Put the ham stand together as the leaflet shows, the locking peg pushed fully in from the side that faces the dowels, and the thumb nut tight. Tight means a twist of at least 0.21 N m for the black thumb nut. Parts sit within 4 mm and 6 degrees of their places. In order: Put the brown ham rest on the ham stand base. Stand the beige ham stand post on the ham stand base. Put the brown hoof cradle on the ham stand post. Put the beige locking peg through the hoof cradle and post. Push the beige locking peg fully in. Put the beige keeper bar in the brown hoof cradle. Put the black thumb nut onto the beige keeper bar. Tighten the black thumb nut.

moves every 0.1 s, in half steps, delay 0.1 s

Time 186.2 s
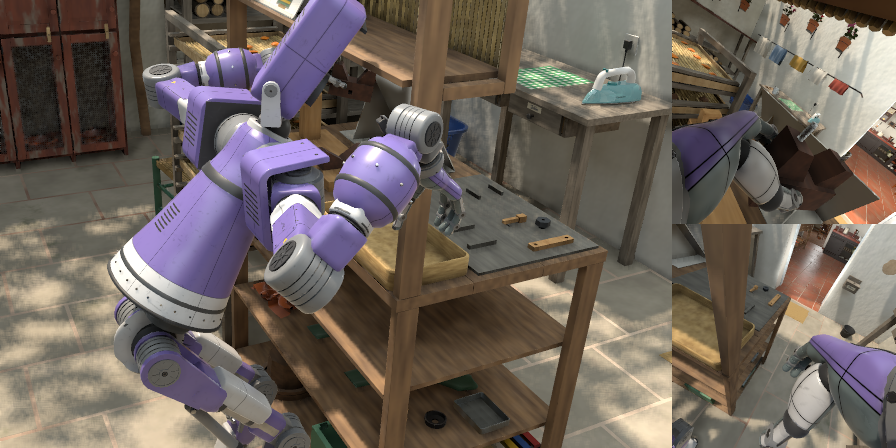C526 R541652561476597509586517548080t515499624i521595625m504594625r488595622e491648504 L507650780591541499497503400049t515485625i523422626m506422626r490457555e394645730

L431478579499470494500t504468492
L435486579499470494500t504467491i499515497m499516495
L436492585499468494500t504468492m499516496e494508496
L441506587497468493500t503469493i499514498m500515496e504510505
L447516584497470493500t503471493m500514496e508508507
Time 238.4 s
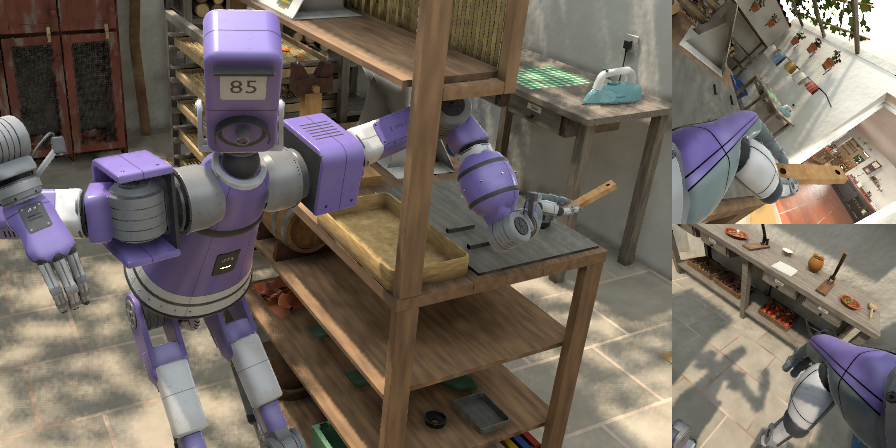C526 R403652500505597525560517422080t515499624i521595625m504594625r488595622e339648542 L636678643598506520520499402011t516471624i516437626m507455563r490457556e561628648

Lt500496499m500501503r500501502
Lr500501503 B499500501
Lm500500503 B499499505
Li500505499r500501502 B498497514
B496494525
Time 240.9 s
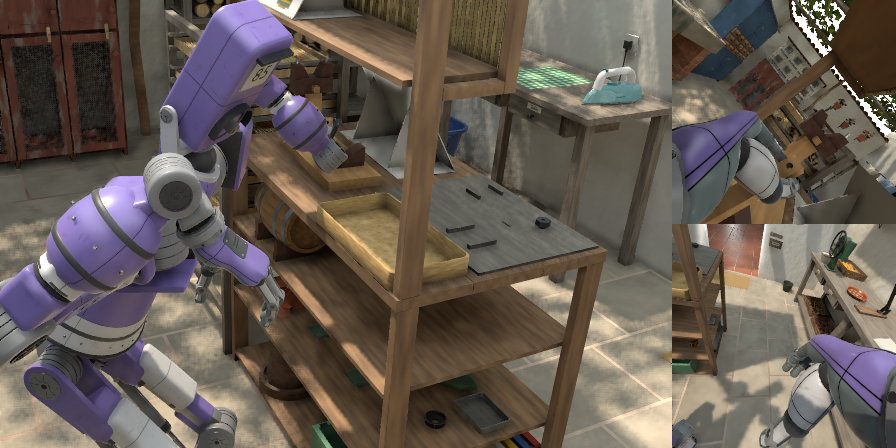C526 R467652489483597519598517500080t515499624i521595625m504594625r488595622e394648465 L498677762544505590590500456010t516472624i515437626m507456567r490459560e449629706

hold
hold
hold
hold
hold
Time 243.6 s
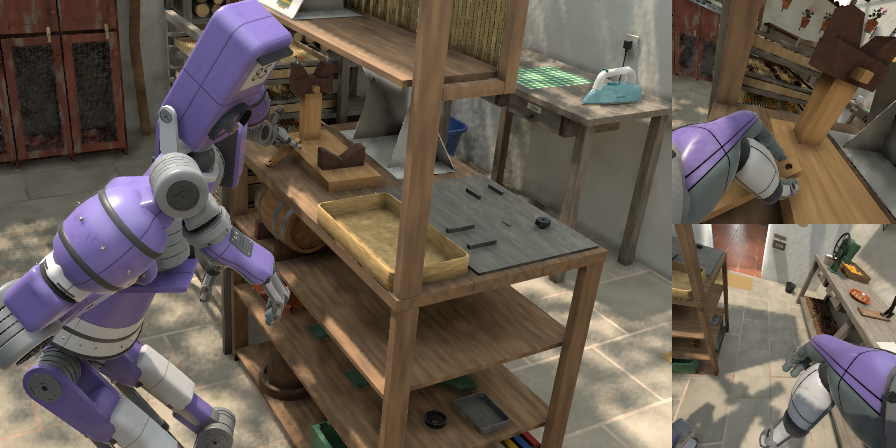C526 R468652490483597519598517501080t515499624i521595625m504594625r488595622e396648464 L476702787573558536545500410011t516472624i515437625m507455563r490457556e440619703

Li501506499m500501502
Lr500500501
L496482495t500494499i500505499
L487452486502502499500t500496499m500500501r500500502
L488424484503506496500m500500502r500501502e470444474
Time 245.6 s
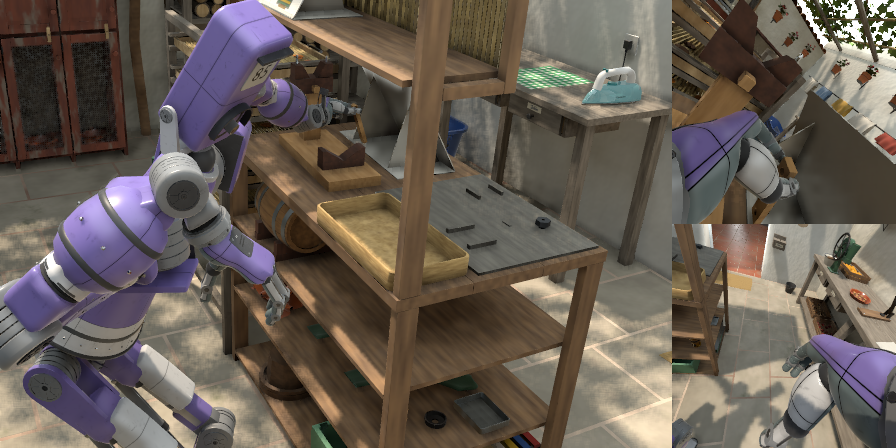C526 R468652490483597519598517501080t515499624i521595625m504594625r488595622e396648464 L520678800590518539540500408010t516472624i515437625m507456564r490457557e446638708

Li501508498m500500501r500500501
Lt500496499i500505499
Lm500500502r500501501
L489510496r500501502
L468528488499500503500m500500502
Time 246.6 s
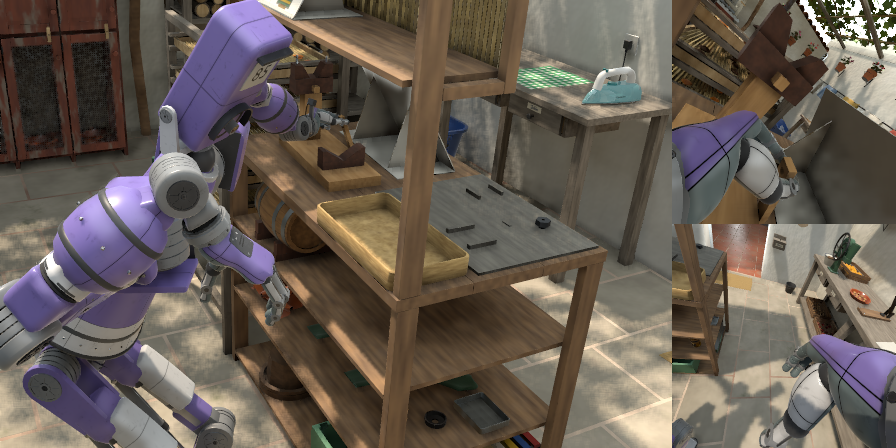C526 R468652490483597519598517501080t515499624i521595625m504594625r488595622e396648464 L508687797589522539540500408011t516472624i515437626m507456567r490458560e443633707

L440536480t500493499i501507498
L437536479499500503500t500494499i501506498
L437534479499500503500t501493499r500500499
L437532479t501495499i501505499
L436530477t501494499r500500501
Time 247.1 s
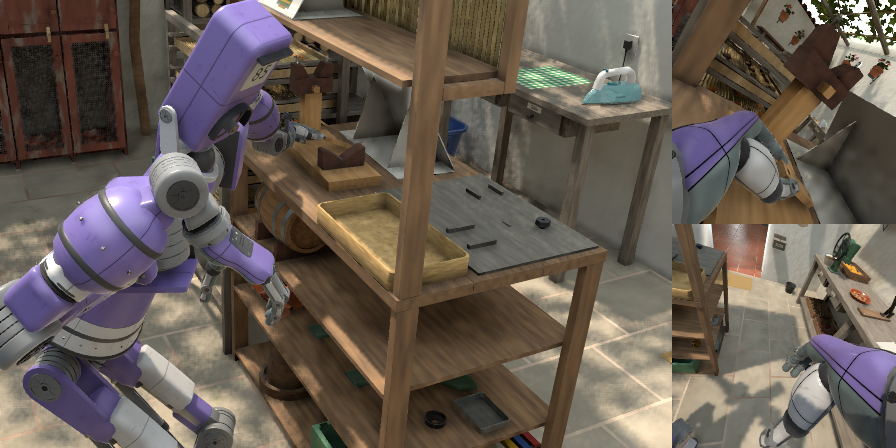C526 R468652490483597519598517501080t515499624i521595625m504594625r488595622e396648464 L491696791589526539540500408011t516472625i515437625m507456567r490458559e441630707

L438528476t500495499r500500501
L441528477m500500501
L451526481
L462522485
L478514490t500498499i500503499
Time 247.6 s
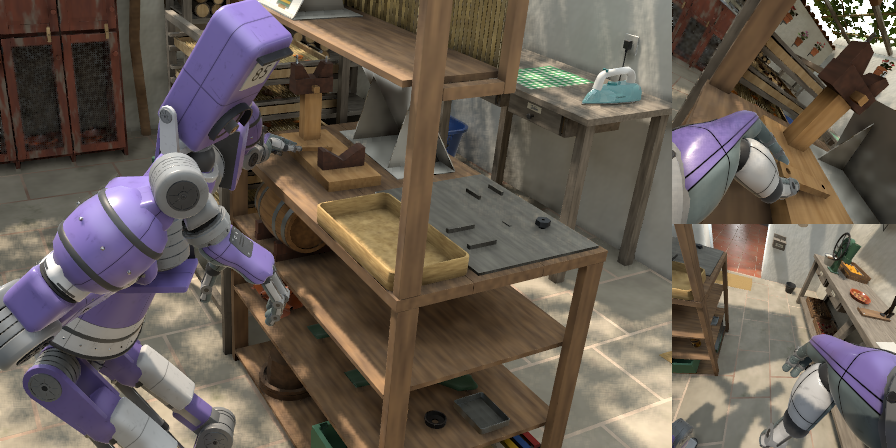C526 R468652490483597519598517501080t515499624i521595625m504594625r488595622e396648464 L475704785589526539540500408011t516472625i516437626m507456567r490458560e440631707

Lt501500500i500501500m500500499
L497502499t500501500i500499500
L500500500t500501500i500498500
Lt500502500i500497500
Lt500503500i500497500
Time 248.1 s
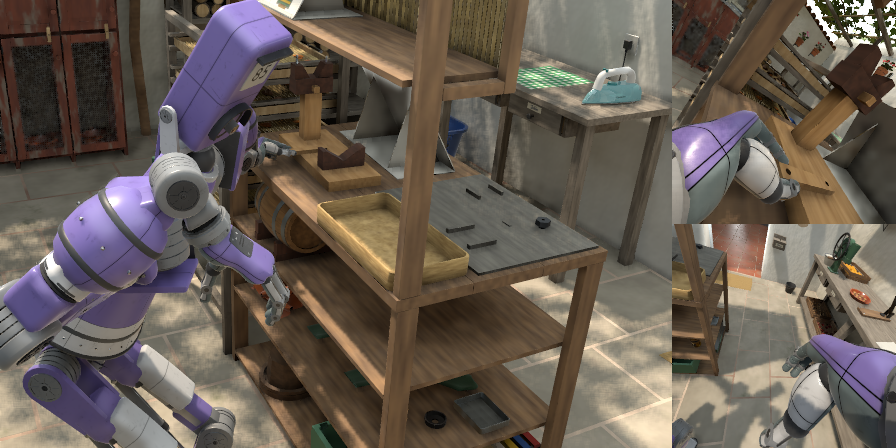C526 R468652490483597519598517501080t515499624i521595625m504594625r488595622e396648464 L472706783589526539540500408013t516474625i515435626m507456567r490458560e440632707

Lt500507500i500492500m500500502r500501502
Lt499505500m499501505r500501504
Lm499500506r500501505
Lm500500505
Lm500500502r500500502
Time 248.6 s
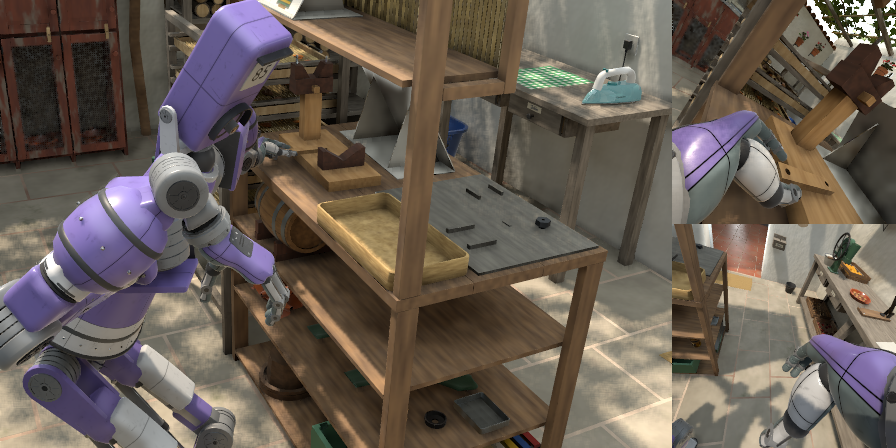C526 R468652490483597519598517501080t515499624i521595625m504594625r488595622e396648464 L472706783589526539540500408023t516480625i515427626m506457571r490459564e440632707

Lm500500502
L506500504r500500501
L519502509
L522504510
hold
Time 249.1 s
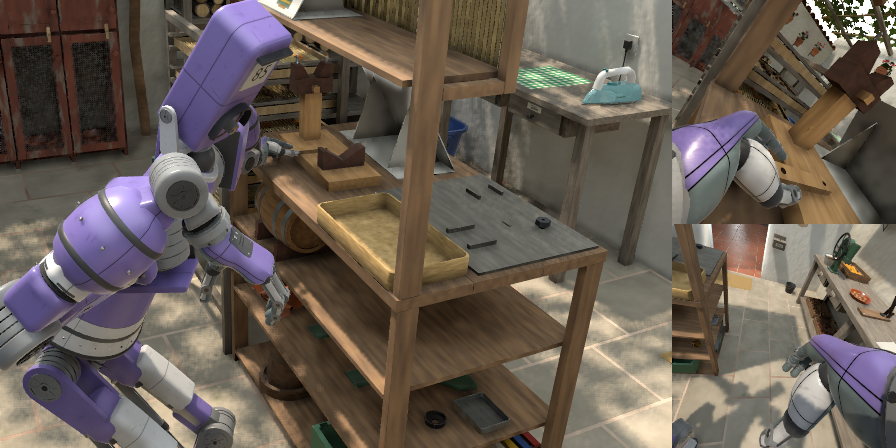C526 R468652490483597519598517501080t515499624i521595625m504594625r488595622e396648464 L475706784589526539540500408024t515480625i516427626m506456574r490460566e440633707

hold
L500500500
hold
L503502501498502501500t500496499i500504499
L509504500498506501500t500487498i501512498m500500498r500500498
L509502500500508500500t499495500i499505500m500501500r501500500
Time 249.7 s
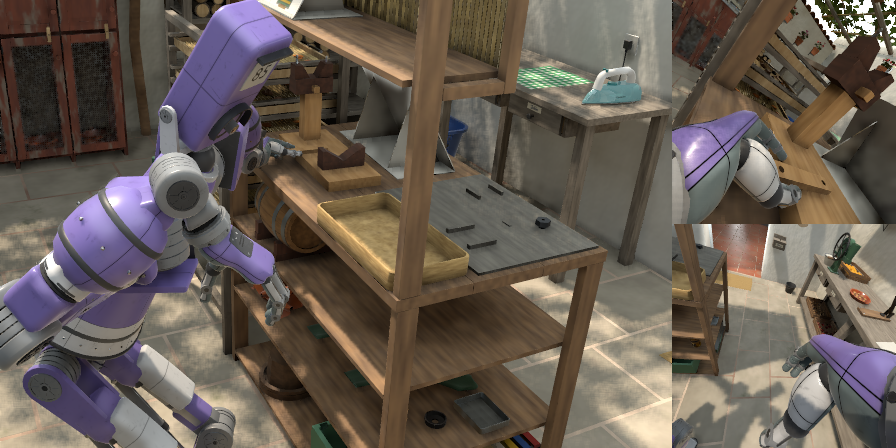C526 R468652490483597519598517501080t515499624i521595625m504594625r488595622e396648464 L476706785589526538539500408023t515479625i516427625m506456574r490460566e440633708

Lt499497501i499502501m500500501
L500500500t499502500i499499500m500500501r500500501
Lt501484495i502517495m500499499r499500499
Lt503467487i505533486m500500497r500500497
Lt504463483i507536482m500500497r500500497
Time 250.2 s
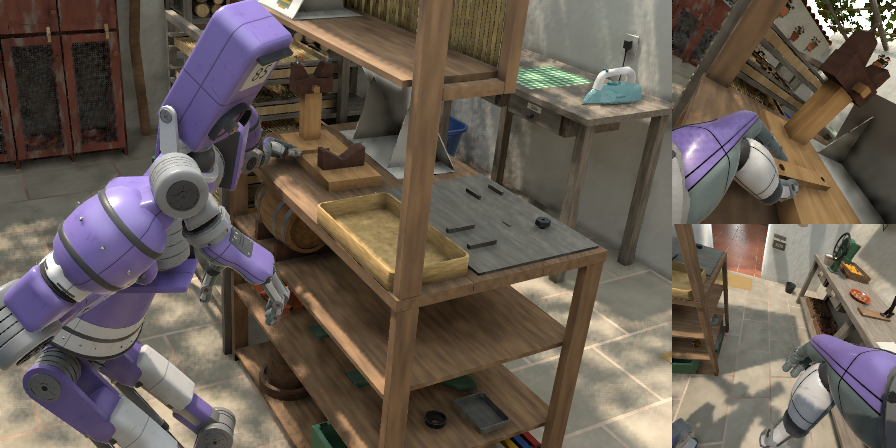C526 R468652490483597519598517501080t515499624i521595625m504594625r488595622e396648464 L477706785590526535536500407010t515471624i515435625m506457574r490460566e440634708

L500498500t503470488i504529487m500500497r500500497
L500494500t503469487i503529487m500500497r500500497
L500484500t504469487m500500497
L500476500t505470487m500500497r500500497
L500470500t506472489i503527488m500500497
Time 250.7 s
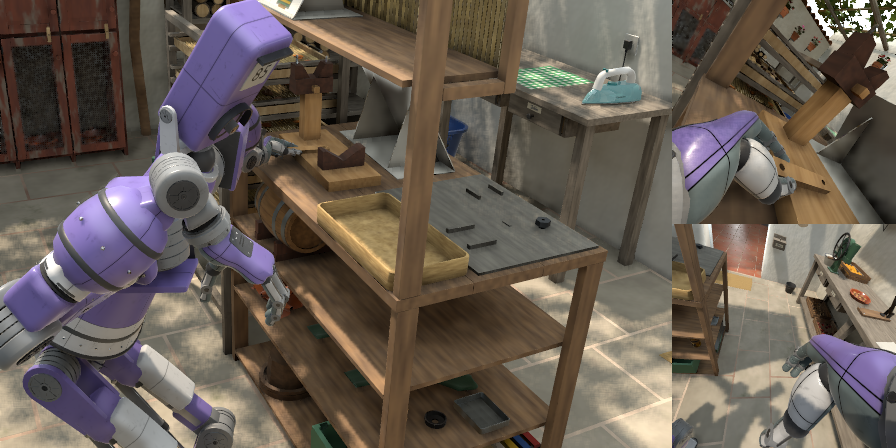C526 R468652490483597519598517501080t515499624i521595625m504594625r488595622e396648464 L477705785590526535536500407008t514469623i517437625m506456569r490460561e440633707

L500466500t506474490i503525489m500500497r500499497e498470492
L500470500t506476491i503524490m500500497e497474493
Lm500500497r500499498e494486496
Lt505475490i499525489m500499498r500499499
Lt507470487i498530485r500499499
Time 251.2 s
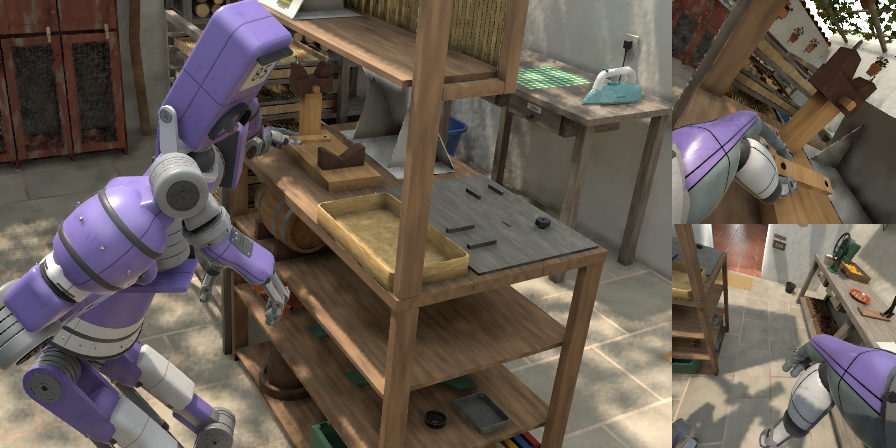C526 R468652490483597519598517501080t515499624i521595625m504594625r488595622e396648464 L477698785590526535536500407007t515469623i523437625m506456564r490458557e440627706

Lt509465483i495534481m500499499r500499499
L500506500t513471487i492529484
L497518499t514475490i500526488
L493528499t511477492i502521492
L492532497t502480493i502516494
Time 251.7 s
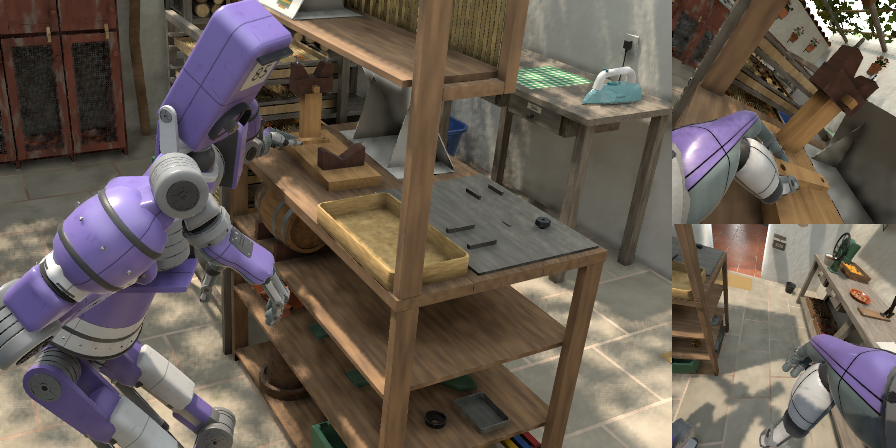C526 R468652490483597519598517501080t515499624i521595625m504594625r488595622e396648464 L477700785590526535536500407009t520470624i515438624m506455563r490457556e439628706

L492528497t497483495i502514496
L495520498t495486496i502513496
L497512499t498493498i501507498
Lt502500500i500501500
Lt503501500i500500499
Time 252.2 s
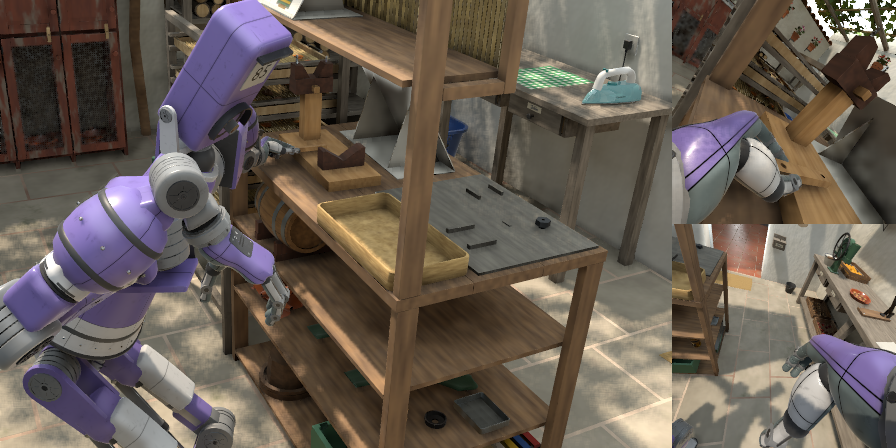C526 R468652490483597519598517501080t515499624i521595625m504594625r488595622e396648464 L475706784590526535536500407009t521469624i515436625m506455562r490457556e439633708

Lt502501500i500500499
Lt501502500i500499500
Lt501502499i500498500
Lt501503499i500498500
Lt498503500m500501503r500501502
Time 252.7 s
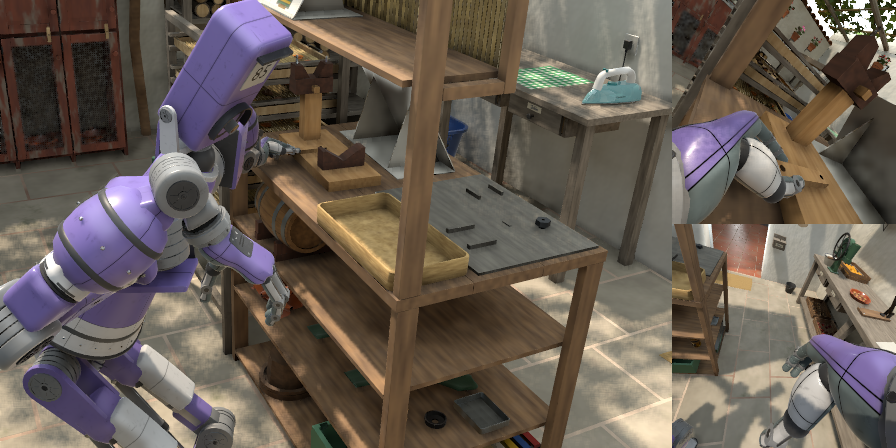C526 R468652490483597519598517501080t515499624i521595625m504594625r488595622e396648464 L475706784590526535536500407013t524472624i515434625m506455562r490457556e439634708

Lt494502501m500501507r500501505
Lt493501501i500499501m500502507r500501505
Lt494500501m500500506r500501506
L502500499500498500500i500499500m500499504r500501505
L507500501500496500500t498500500m500499503r500501504
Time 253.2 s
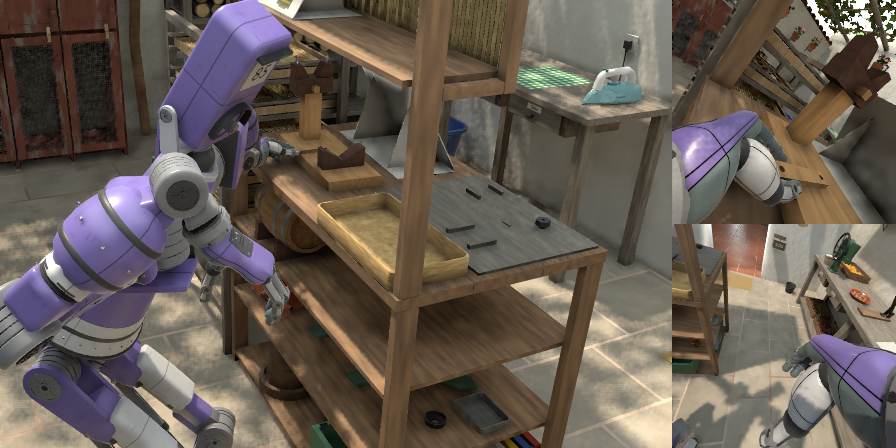C526 R468652490483597519598517501080t515499624i521595625m504594625r488595622e396648464 L475706784590526535536500407016t518475624i515431626m507457570r490459561e439634708

L510502502500494500500
L510502502500492500500t499500500m500500502r500500501
L507502501
hold
hold
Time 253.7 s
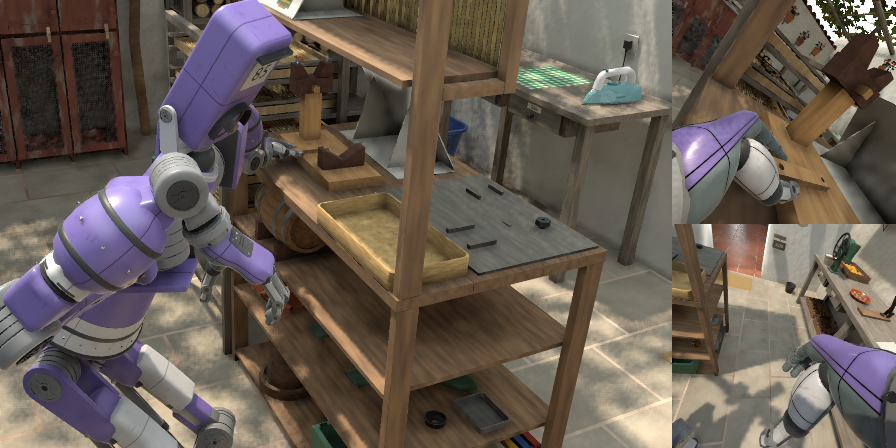C526 R468652490483597519598517501080t515499624i521595625m504594625r488595622e396648464 L477706785588526539541500409017t515475625i515431625m507456573r490460565e439633708

L501500502500502500500
L504500503501506502500t500496500i500501501
L502500504t500495500i500504501
L501500502500502500500i500505500
Lt499496499i500505499
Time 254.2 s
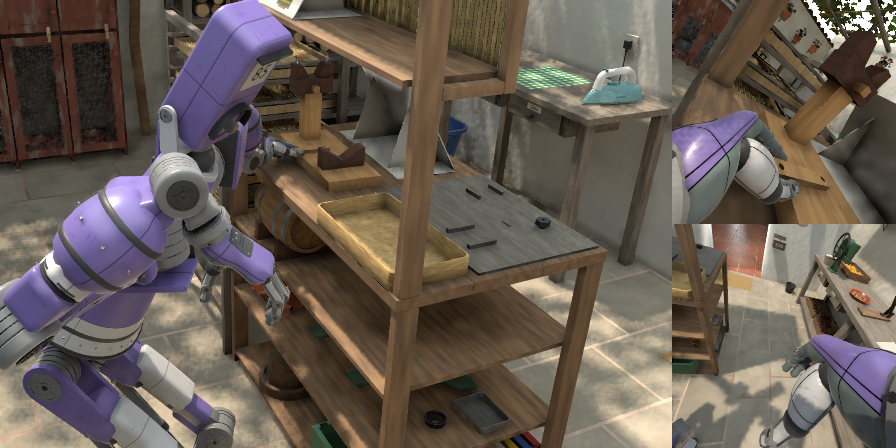C526 R468652490483597519598517501080t515499624i521595625m504594625r488595622e396648464 L478706785589526537538500408014t516472625i515432626m507456574r490459566e439634708

Lt500488497i501512497m500500498r500500498
Lt500490497i501510497m500500497r500500497
Lt501487497i502512497m500500497
L500496500t501489497i502511497m500500497r500500497
L500492500i502510497m500500497r500500497
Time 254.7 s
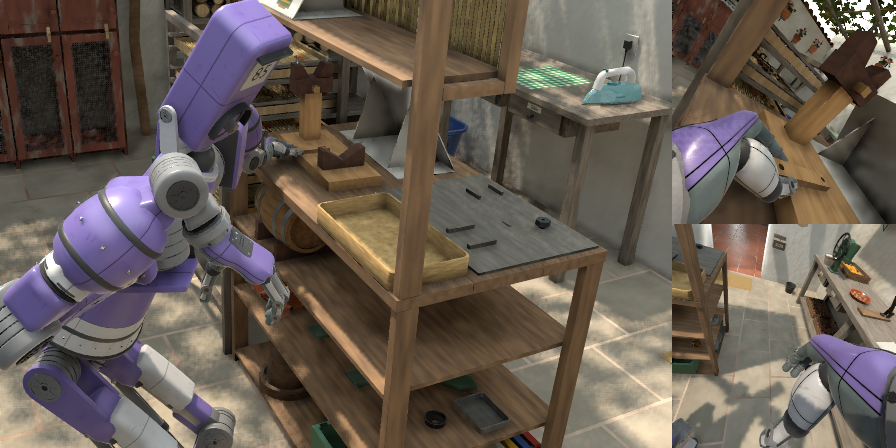C526 R468652490483597519598517501080t515499624i521595625m504594625r488595622e396648464 L478706785589526537538500408009t516470624i515436625m507456571r490459563e439634708

L500484500t500493498i501507498m500500497
L500480500i500506498m500500497r500500497
L500474500t500494498m500500497
L500472500t501493498i501507498m500500497r500499498
L500480500t501492498i501509498
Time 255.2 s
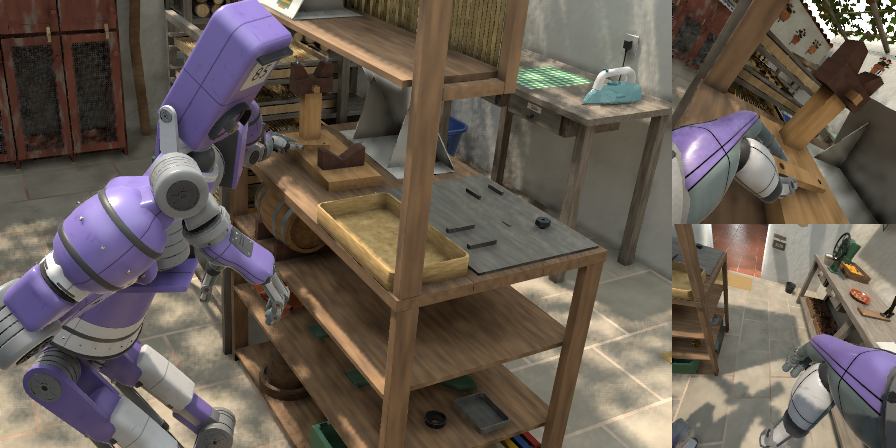C526 R468652490483597519598517501080t515499624i521595625m504594625r488595622e396648464 L478701785589526537538500408009t515470624i515435625m507456566r490459558e440630707

Lt501489497i502511497m500499498r500499499
Lt501488497r500499498
hold
L500498500t501489497m500500499r500499499
L500488500501500497500
